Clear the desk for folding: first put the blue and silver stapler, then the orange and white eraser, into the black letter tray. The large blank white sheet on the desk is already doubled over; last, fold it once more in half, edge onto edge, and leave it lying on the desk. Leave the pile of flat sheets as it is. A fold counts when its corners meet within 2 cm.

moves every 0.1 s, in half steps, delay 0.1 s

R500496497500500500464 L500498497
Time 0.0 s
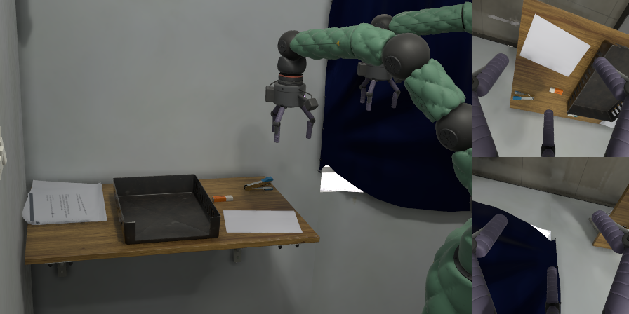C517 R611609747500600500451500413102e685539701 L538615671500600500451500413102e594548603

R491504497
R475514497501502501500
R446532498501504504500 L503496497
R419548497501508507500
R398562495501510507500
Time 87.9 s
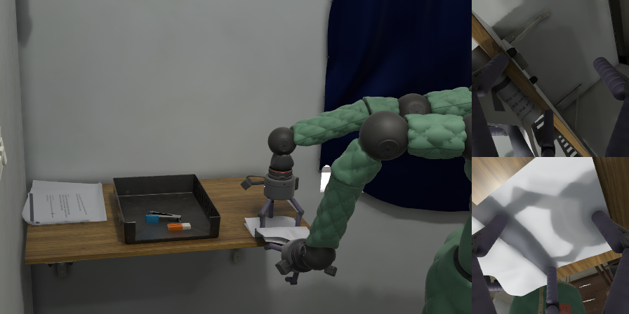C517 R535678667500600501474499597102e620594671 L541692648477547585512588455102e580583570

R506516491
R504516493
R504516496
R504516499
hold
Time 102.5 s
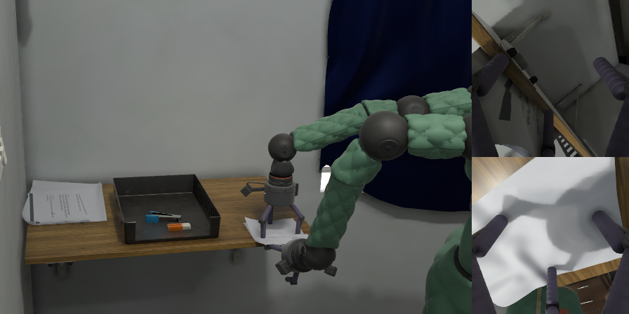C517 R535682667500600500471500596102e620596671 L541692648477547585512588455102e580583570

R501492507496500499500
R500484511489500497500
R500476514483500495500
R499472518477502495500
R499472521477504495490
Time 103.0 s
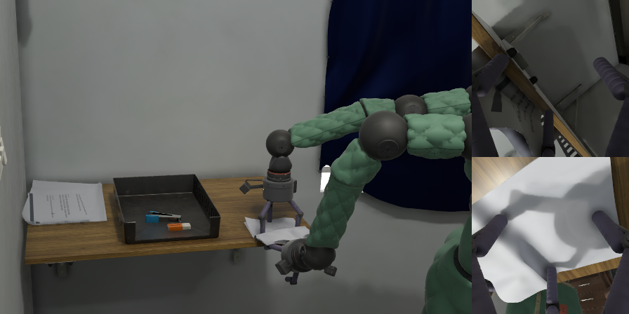C517 R535680669502600494471506596102e619596673 L541692648477547585512588455102e580583570

R500474517480504495490
R502476510482504496460
R504480501484504496461
R504484496484502496500
R504488493489502497500
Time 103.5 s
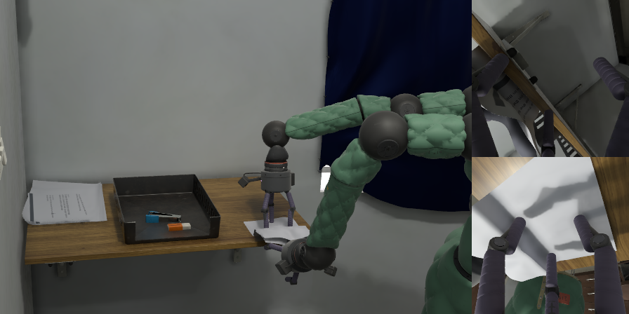C517 R535676671505598481474520595060e617596678 L541692648477547585512588455102e580583570

hold
R504496499
hold
hold
R504498499497500500500
R507500496496500499500
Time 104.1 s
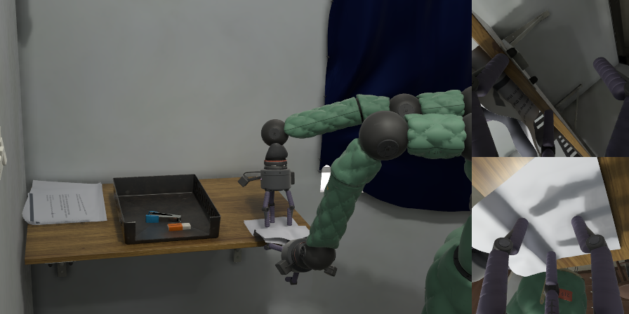C517 R535676670506597477475524594059e617596679 L541692648477547585512588455102e580583570

R507506496493500499500
R504512499490500499500
R503518500489500497500
R503522503490500499500
R504524499
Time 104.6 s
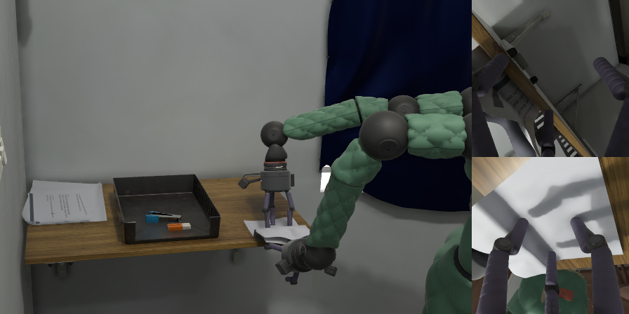C517 R535677670507596472476529592059e616598680 L541692648477547585512588455102e580583570

R506522497494500497506
hold
hold
hold
R504502499497498500506
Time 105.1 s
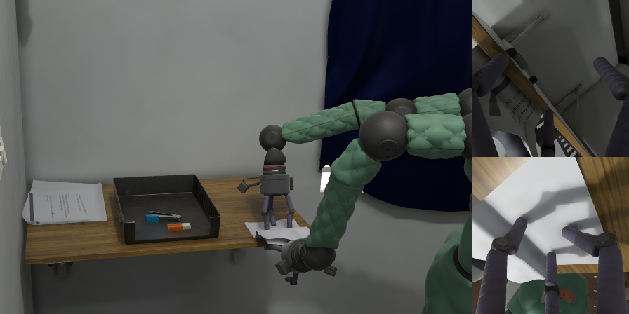C517 R535680670508595470476531592062e615600681 L541692648477547585512588455102e580583570

R504500496500498500500
R506500494500500500506
R507500490503500500500
R507502487504500501506
R508504486509500503500
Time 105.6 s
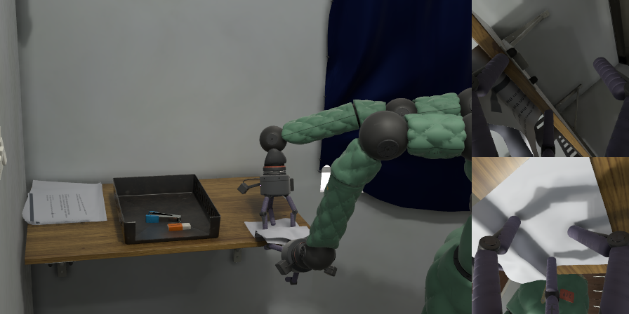C517 R535680669508595470475531592081e615600680 L541692648477547585512588455102e580583570

R507504487510500504500e507500484
R507504484511500503500
R506506486511500503500
R506506489510500501500
R506506494507500501500
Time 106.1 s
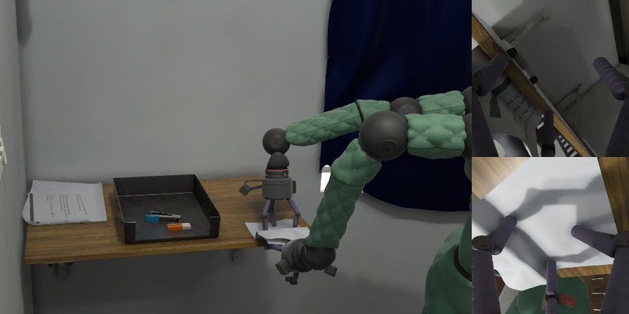C517 R536681666506597478475523594085e617598677 L541692648477547585512588455102e580583570

R506504497504500501497
hold
hold
hold
hold
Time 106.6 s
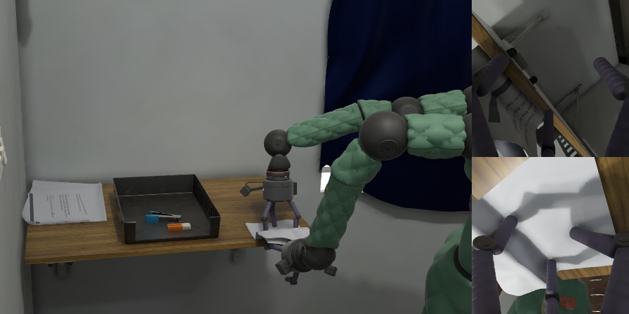C517 R536681666505598480475521595083e618598676 L541692648477547585512588455102e580583570

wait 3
R503496503491500497500
R501494507484500496503
R500492511480500495500
R499490513482500496509
R500492511486500497500
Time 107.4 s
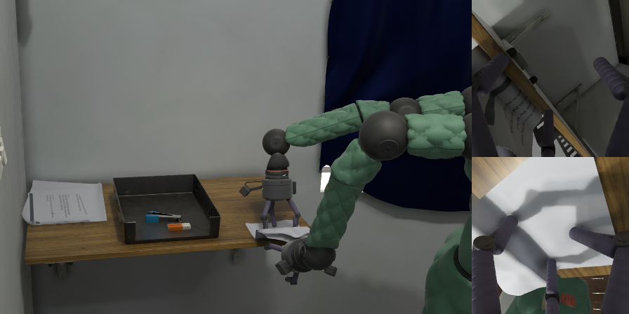C517 R536681666507596475475526593083e617599678 L541692648477547585512588455102e580583570

R500494511490500499500
R501498507496500499497
R501498504
R503498500501500501500
R506496497507500501500
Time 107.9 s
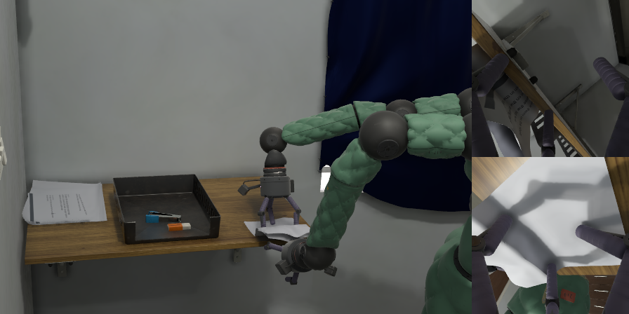C517 R536680668508595469476532591094e615601680 L541692648477547585512588455102e580583570

R506498494513500504500
R506498491516500504500
R506498491517500505500
R506498491516500504500
R506500489517500505500
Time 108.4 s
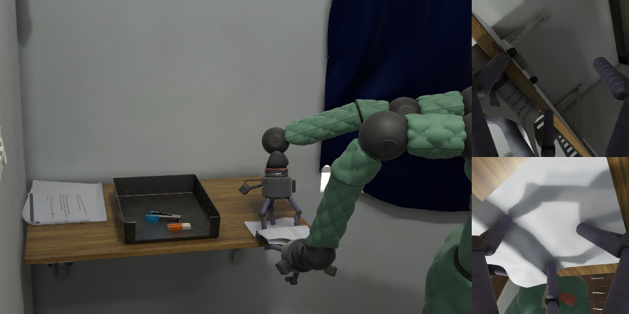C517 R536680667506597476475524594093e617598678 L541692648477547585512588455102e580583570

R506500489517500505500
R507502487520498505500
R506502491520500505500
R504502493
hold
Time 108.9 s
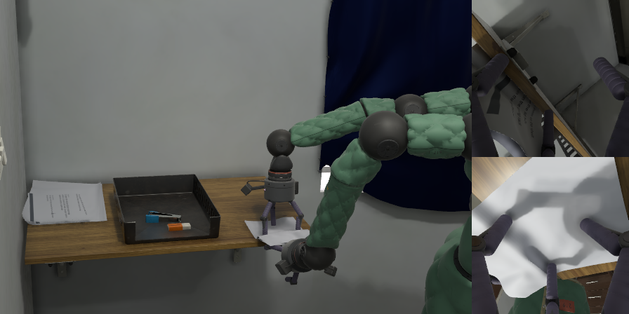C517 R537681665502599490474510596094e620595673 L541692648477547585512588455102e580583570

hold
hold
hold
R501492507493500499490
R500486514487500496490
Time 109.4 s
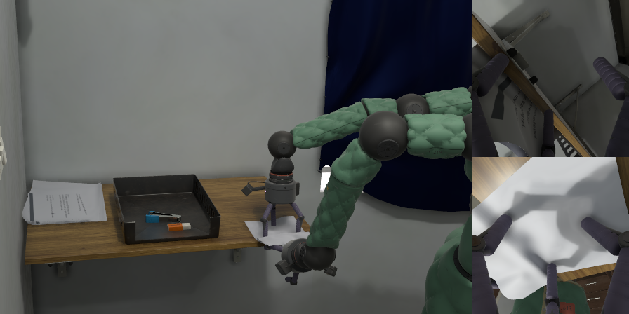C517 R537681665502600492474508596094e620595672 L541692648477547585512588455102e580583570

R497482520480500495490
R497480523473500493500
R499484516469500492490
R500484511467500493490
R501490504474500495493
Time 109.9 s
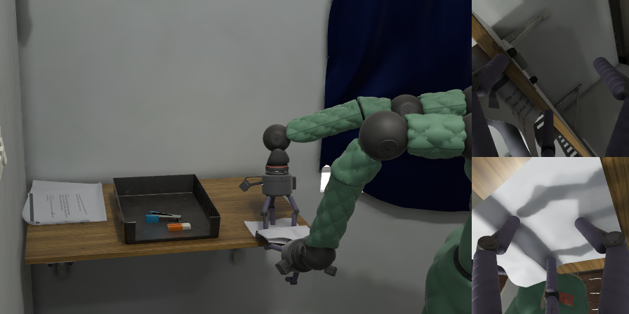C517 R536678668507597475475526593075e617597678 L541692648477547585512588455102e580583570

hold
R504498496494498497505
R507502493500500500512
R508504489503500500500
R508506486504500501519
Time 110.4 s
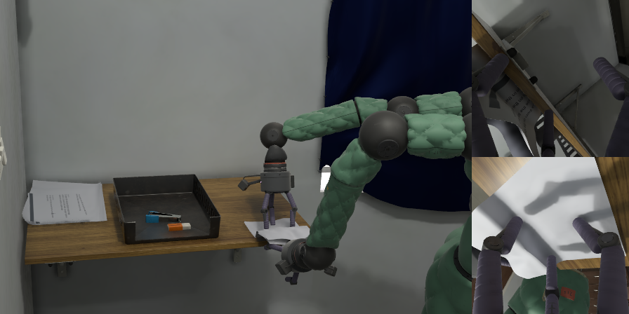C517 R536677668508595470475531592073e616598680 L541692648477547585512588455102e580583570

R508506486507500501500
R506506489511500503500
R506504491511500503497
R506504494509500503500
hold
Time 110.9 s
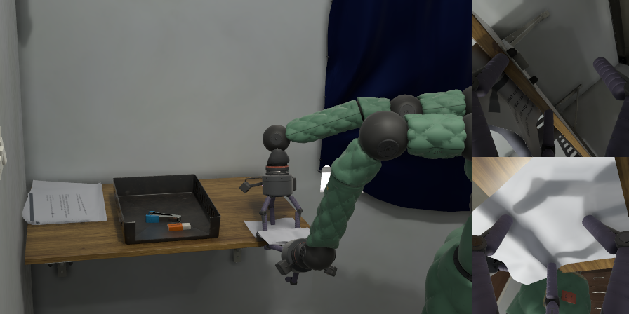C517 R536678666506597476475525594093e617597678 L541692648477547585512588455102e580583570

R504502499501500501496
R504500499500500500500
R504502499
hold
hold
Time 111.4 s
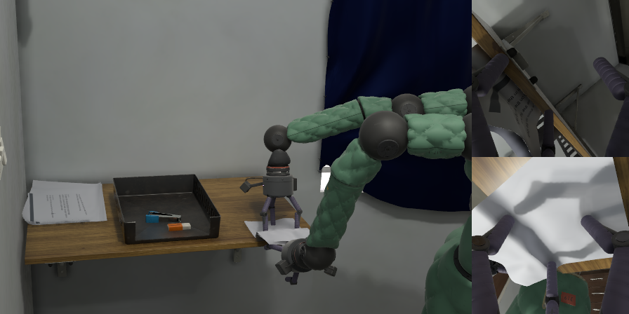C517 R536678666506597478475523594089e618596677 L541692648477547585512588455102e580583570

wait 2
R503498506496500499490
R500494511491500497490
R500490517487500496490
R499488518482500496490
R500488514476500493490
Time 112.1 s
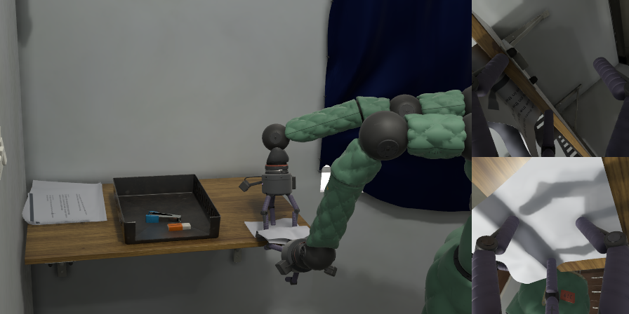C517 R536678667507596474475527593080e617597678 L541692648477547585512588455102e580583570

R502490510474500495500
R501492501
R504496493493500499512e497516500
R507502487504500501500
R508504483510500501522
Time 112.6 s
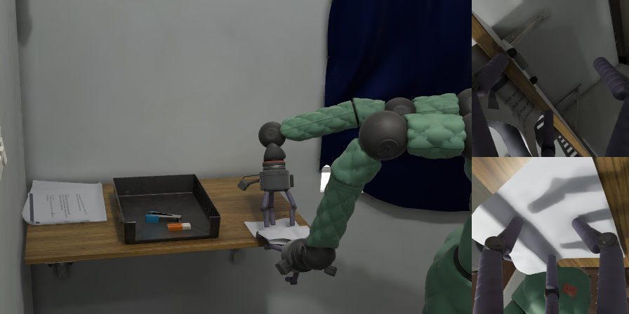C517 R536676668509593463476538590071e615600682 L541692648477547585512588455102e580583570

R508506483511500503500
R507508484513500504529
R508510486513500504500
R507508487514500503500
R506504491511500503500
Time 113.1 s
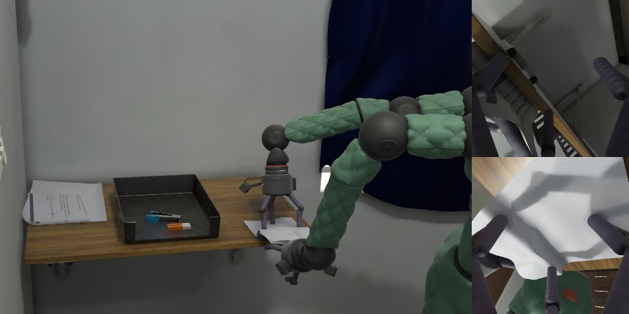C517 R536678665507596471476529592101e617598678 L541692648477547585512588455102e580583570

hold
R503502497504500501500
hold
R504500499
hold
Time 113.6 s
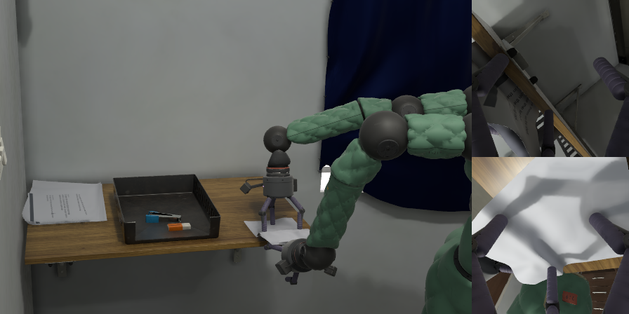C517 R537679665506597477475524594101e618597676 L541692648477547585512588455102e580583570

hold
hold
R503496503493500499490 L507498484
R501492507489500497490 L512498465
R500490514484500496490 L516498446
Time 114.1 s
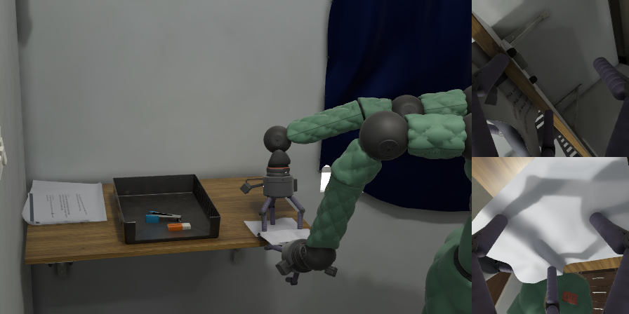C517 R537678665506597475475525594101e618597677 L541692647477547585512588455102e580583569

R497488520482498496500 L519498435
R497490525482500496490 L522500429
R497492528486500497490 L520500428
R497494523491500497490 L519500438
R499496516496500499489 L515500450
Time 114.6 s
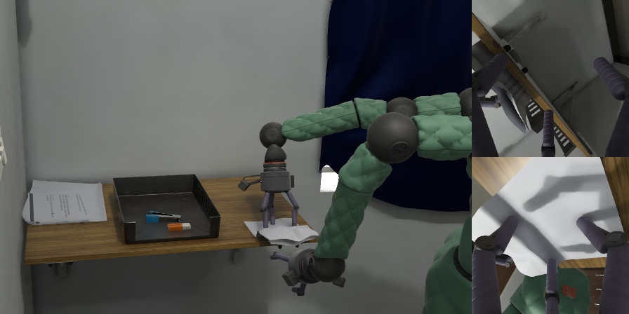C517 R536677669509594466476535590079e616599681 L545692633477547585512588455102e582582561

L511498469
R501498504 L507498484
hold
hold
hold
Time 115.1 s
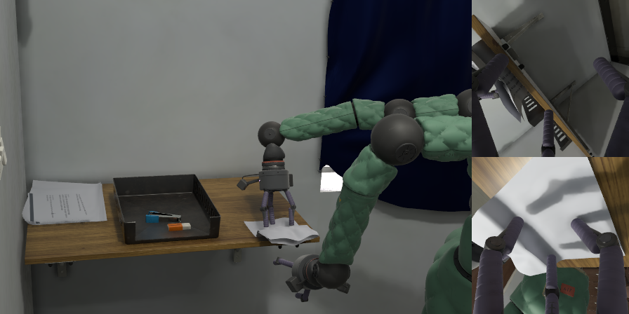C517 R535677670510593465476536590070e615601682 L546693628477547585512588455102e583582557

hold
R506498500500496500505
R507498499500492500511
R508500497501490501500
R508500497504490501520
R508502491509492503500
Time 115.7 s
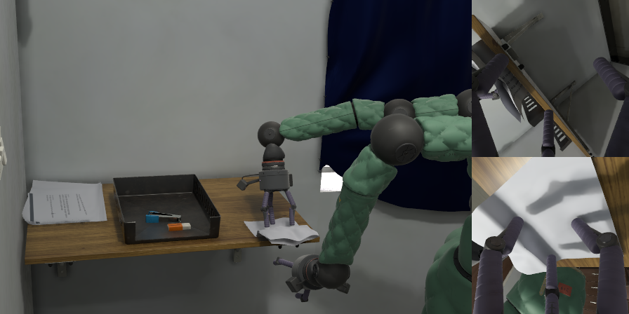C517 R536677670510593466473536589073e615601682 L546693628477547585512588455102e583582557

R507504490510496504518
R508506489511498506500
R508506489513500504504
R508508489513500504500
R507506490511500503500
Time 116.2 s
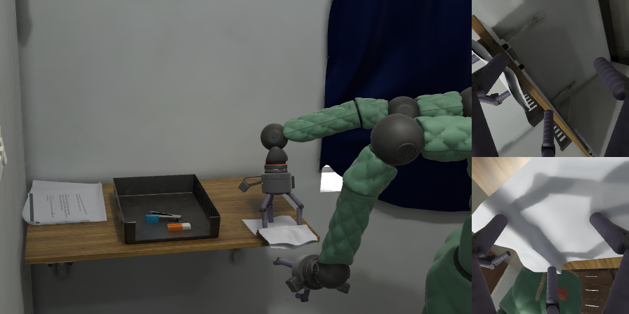C517 R537678668508596474469527591102e617598678 L546693628477547585512588455102e583582557

R506506494510500504500
R504506496509500503500
hold
R504502499
hold
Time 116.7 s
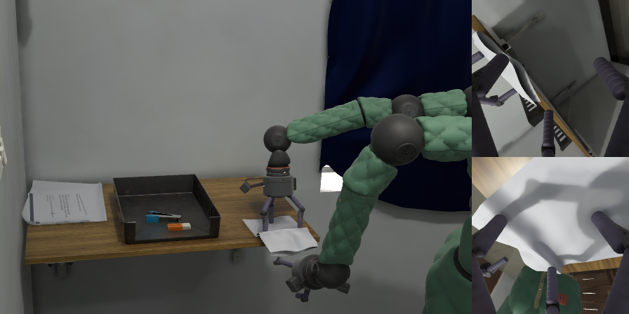C517 R537679667506598480469521593102e618597677 L546693628477547585512588455102e583582557

hold
hold
R503496500490500496500
R503494503483500495490
R502490510479498496490
R499488518480498497490
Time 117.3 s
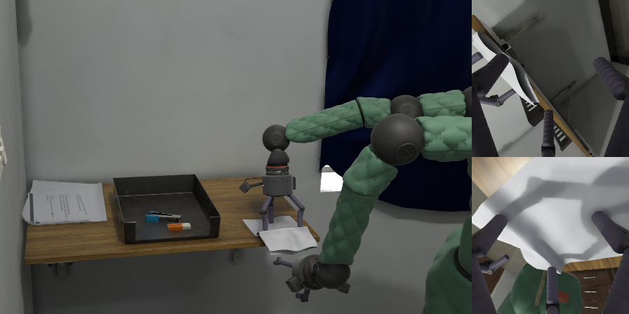C517 R537678667508597476470525592102e617597677 L546693628477547585512588455102e583582557

R497490523483496500500
R499494521489496500490
R500498517496498501490
R502500510503500503490
R503502503506500503489
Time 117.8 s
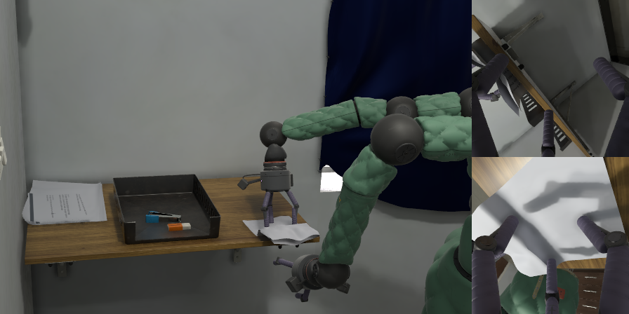C517 R536677671508595470468531589076e616599681 L546693628477547585512588455102e583582557

hold
R506502494504500501507
R507504493506500503514
R508506489509500503500
R508508486510500504521
